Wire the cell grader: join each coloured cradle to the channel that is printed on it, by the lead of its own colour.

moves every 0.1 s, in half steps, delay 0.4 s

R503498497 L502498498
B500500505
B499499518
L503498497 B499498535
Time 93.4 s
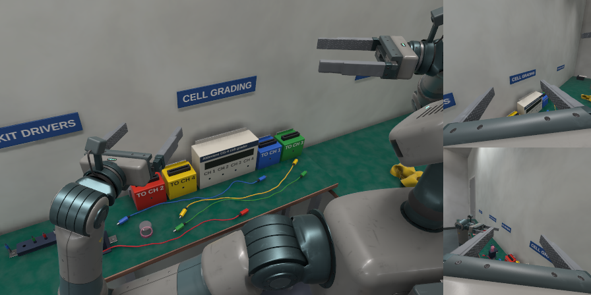C537 R555561416403507521521500598128e661610453 L463603400525507597597489476128e437681329

B498497551
R503498497 B498496563
B497496569
B497496570
B497496565
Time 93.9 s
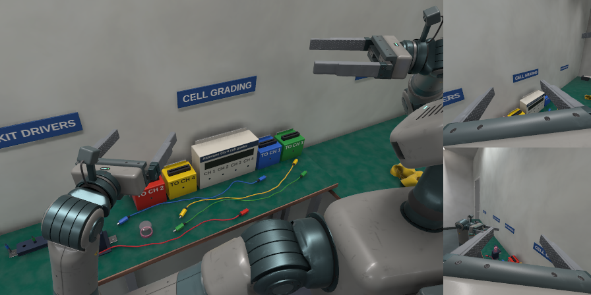C537 R547561412401507513513500599128e650609458 L458603388516507598598489485128e438681316

B498496556
B499498541
B500499523
hold
hold
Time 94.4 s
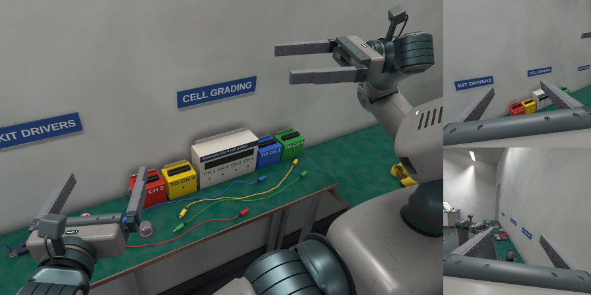C537 R530561399401507489489500599128e619610468 L448603355493507599599489508128e446681280

hold
hold
hold
hold
hold
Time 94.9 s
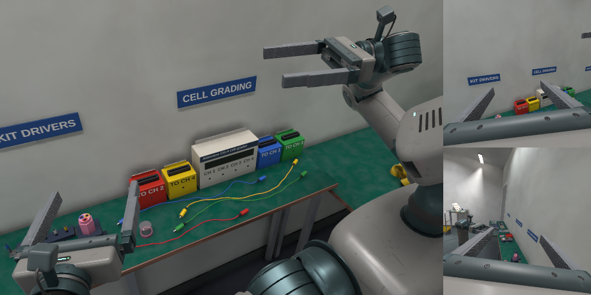C537 R527561397401507485485500599128e614610469 L447603350489507599599489512128e448681274

hold
L516510510496506501494
L528526523490512500482
L546550543482522500500
L559568558475528503489
L569580569470534504500
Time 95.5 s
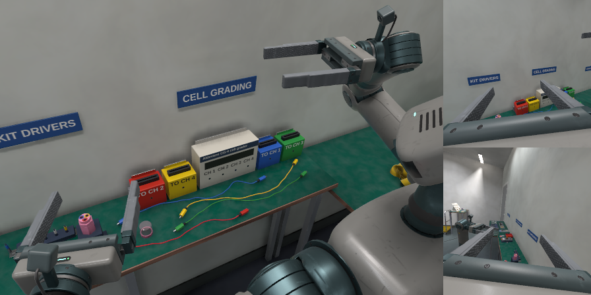C537 R527561397401507485485500599128e614610469 L447603350489507599599489512127e448681274

L574584572470536506488
L576584572470536506500
L576584572470536508488
L576584572470536508500
L574584572471536510488
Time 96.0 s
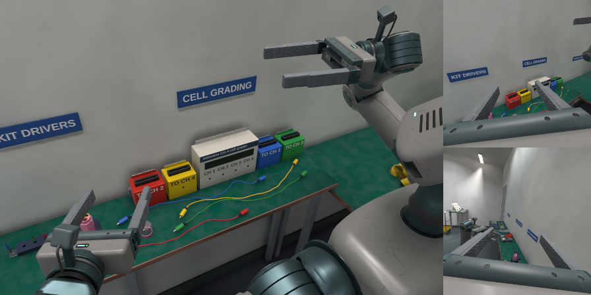C537 R527561397401507485485500599128e614610469 L457615360506522597600491496087e448682274

L574584572471536512500
L574582572472536514488
L569576567474534515500
L564570561479530514500e450398505
L556562553481526512489e451390508
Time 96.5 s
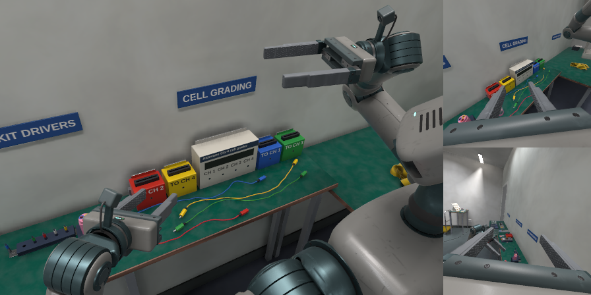C537 R527561397401507485485500599128e614610469 L472632375528542586596493473063e444675275

L549556548483522511500
L544550541485520511500e465444556
L540548540487520511493e477506593
L548554550485522513500e484548638
L558566560482528516496e494568675
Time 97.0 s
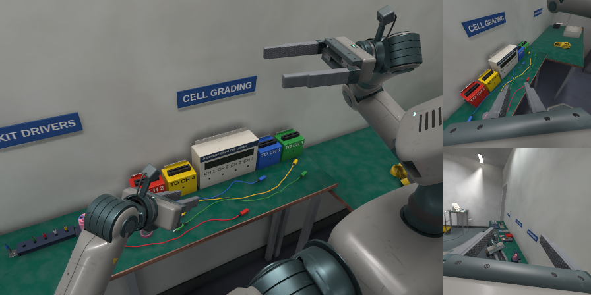C537 R527561397401507486485500599128e614610469 L485648388541559569588495452040e434655277

L570578571479532520500
L576582574478534524500
L578584575480534526500
L576584574482534527500
L572584571484532525500
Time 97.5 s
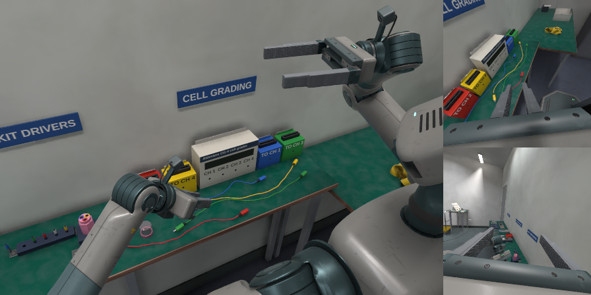C537 R527561397401507486485500599128e614610469 L495660398546570555579496439029e431661304

L567582566484530525500
L558576554489524520500
L546568541493518515500
L530552523496510509500
L518536512
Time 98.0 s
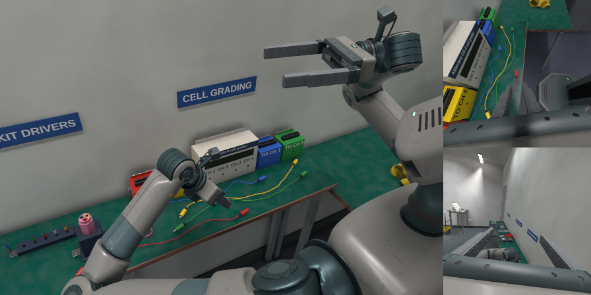C537 R527561397401507485485500599128e614609469 L510678414543584533562499422029e439670340

hold
L504508501
hold
hold
hold
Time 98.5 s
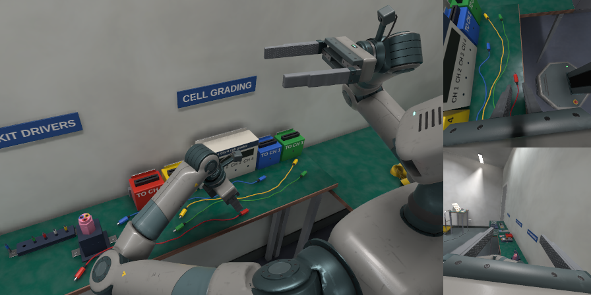C537 R527561397401507485485500599128e614609469 L518690421538589524554500416029e445674349

hold
hold
hold
L503496497
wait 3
L516520510500496500500
L532542522502490500500
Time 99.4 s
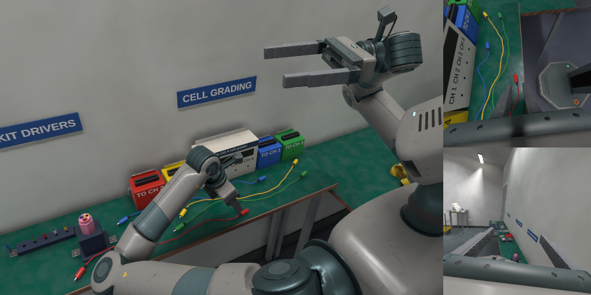C537 R527561397401507485485500599128e614609469 L518691421538589524554500416029e445674349

L543562528502488500500
L541566528502488500500
L530554521500492500500
L518538512
L509520504
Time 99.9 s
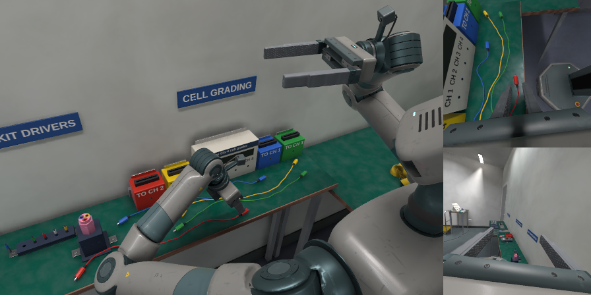C537 R527561397401507485485500599128e614609469 L522698424537589527558500418029e448678350

L504508501
hold
L502498498500500500471
hold
hold
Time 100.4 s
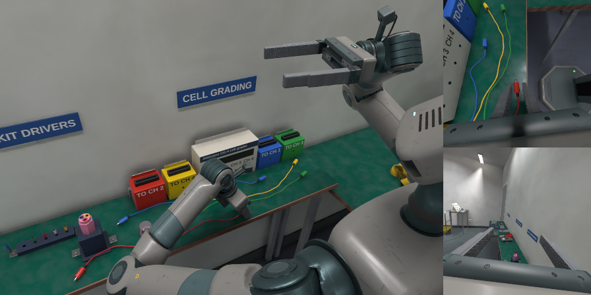C537 R527561397401507485485500599128e614609469 L525704426536589527560500420029e452683351

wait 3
L500484500502492500500
L502466500502486500500
L510444508500474500500
L522428519500466500500
L541422538500460500500e521454589
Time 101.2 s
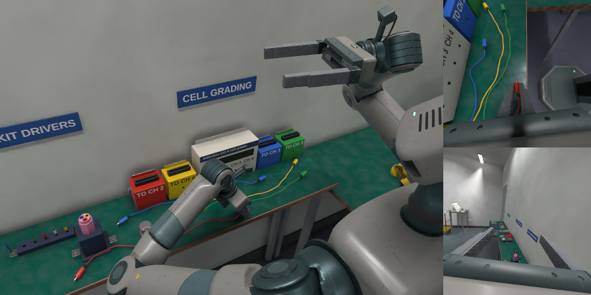C537 R527561397401507485485500599128e614609469 L525704426536589528561500421014e452683351

L556422553500456500500e525428608
L569424567500454500500e532410624
L575426576500452500500e539394628
L575432576500452498500e545388621
L567438574502450498500e554394608
